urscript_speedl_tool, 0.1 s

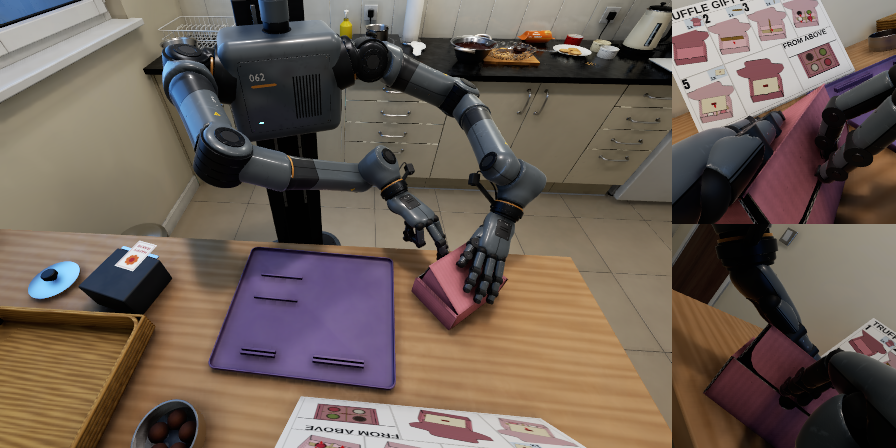R 208 565 465, 21 92 -32, 51 -39 -77, 96, tips 17 -13 122, 29 102 125, 6 106 124, -13 40 67. L 289 577 417, -37 93 -2, 21 11 97, 28, tips 58 -104 74, 33 -143 95, 6 -152 102, -22 -144 97. Camera 1481, 0 73 69, 100 1 0

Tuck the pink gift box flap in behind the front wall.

speedl(in_tool([0.000, -0.006, -0.005, 0.00, 0.00, 0.00]), a=5) # right
rq_move(0) # right
set_thumb([0.000, 0.000, 0.000]) # right
set_index([0.000, 0.000, 0.000]) # right
set_middle([0.000, 0.000, 0.000]) # right
set_ring([0.000, 0.000, 0.000]) # right
speedl(in_tool([-0.021, 0.003, 0.040, 0.38, -0.41, 0.23]), a=5) # left
rq_move(187) # left
set_thumb([0.000, 0.000, 0.000]) # left
set_index([0.000, 0.000, 0.000]) # left
set_middle([0.000, 0.000, 0.000]) # left
set_ring([0.000, 0.000, 0.000]) # left
